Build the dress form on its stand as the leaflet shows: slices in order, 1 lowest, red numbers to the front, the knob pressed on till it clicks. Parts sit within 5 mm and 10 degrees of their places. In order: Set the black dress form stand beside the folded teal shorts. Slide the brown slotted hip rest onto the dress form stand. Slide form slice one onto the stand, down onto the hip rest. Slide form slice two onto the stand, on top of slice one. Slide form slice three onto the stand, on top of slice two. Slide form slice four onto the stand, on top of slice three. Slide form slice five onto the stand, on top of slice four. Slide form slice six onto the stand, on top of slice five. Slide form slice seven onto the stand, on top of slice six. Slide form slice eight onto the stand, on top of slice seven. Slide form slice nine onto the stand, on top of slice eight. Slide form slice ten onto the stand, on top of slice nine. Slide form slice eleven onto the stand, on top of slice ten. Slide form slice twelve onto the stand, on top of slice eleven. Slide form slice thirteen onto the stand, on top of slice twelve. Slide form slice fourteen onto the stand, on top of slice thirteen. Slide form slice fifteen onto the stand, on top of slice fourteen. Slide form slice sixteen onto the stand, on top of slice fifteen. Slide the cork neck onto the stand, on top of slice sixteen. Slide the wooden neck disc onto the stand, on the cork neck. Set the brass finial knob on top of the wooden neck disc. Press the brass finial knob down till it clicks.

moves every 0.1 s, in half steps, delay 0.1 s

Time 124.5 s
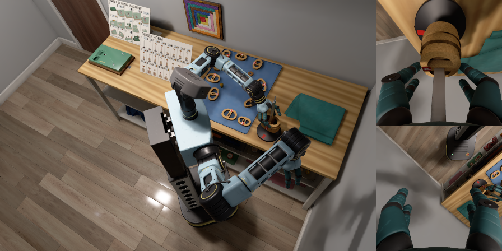C558 R548753344500600500475500597111t519434631i519566631m481566631r481434631e484715305 L560839449542580458569502572068t519544631i519459632m481450631r481549631e483781525

L441474557t500503500i500494500
L422468575500498500500
L416470594500492500500m500501500e384456549
L418476606500486500500i500498499
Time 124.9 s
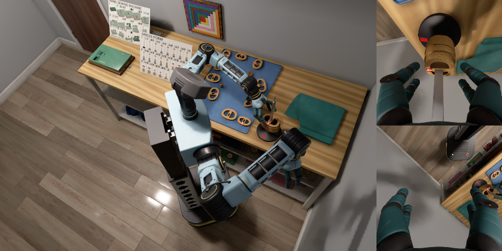C558 R548753344500600500475500597111t519434631i519566631m481566631r481434631e484715305 L553836457543580458569501573076t519547631i519455632m481452631r481548631e473778531

L430488620500474500500
L440498626499466501500
L453508633500458503500
L459514635501454501500
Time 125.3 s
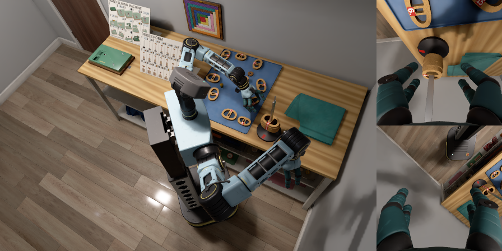C558 R547752344500600500475500597111t519434631i519566631m481566631r481434631e484715305 L541833475548580463560501580078t519548631i519453631m481452631r481548631e452771536

L463516637501452501500
L463516637501452501500
L463516637501450501500
L463518637501450501500
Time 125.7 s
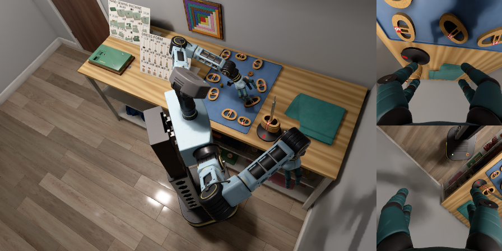C558 R547752344500600500475500597111t519434631i519566631m481566631r481434631e484715305 L535835497555580476538502593079t519548631i519453631m481452631r481548631e437766536

L463516637501450499500
L463516637501450499500e454486488
L465516635501450499500
L466516636501450501500
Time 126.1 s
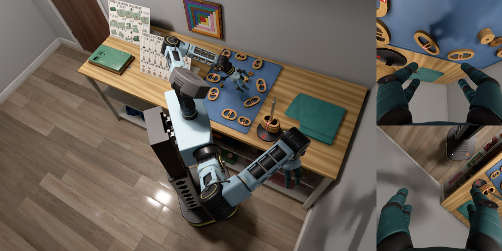C558 R547752344500600500475500597111t519434631i519566631m481566631r481434631e484715305 L530838519559580492511502599079t519548631i519453631m481452631r481548631e428762534

L465518635501450501500
L465516635501450501500
L465516635501452501500
L466516636501452501500
